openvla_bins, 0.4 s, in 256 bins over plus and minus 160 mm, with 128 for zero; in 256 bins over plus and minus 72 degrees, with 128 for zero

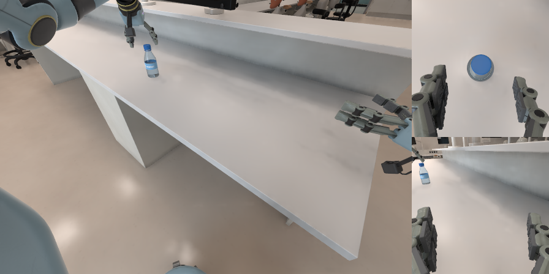R 362 -81 391, -40 -63 66, 91 -28 29, 104. L -254 -390 679, -3 26 97, 100 -4 4, 80. Camera 343, 0 -72 -69

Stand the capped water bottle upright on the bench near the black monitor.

128 128 128 128 128 128 254 130 117 87 128 128 128 196
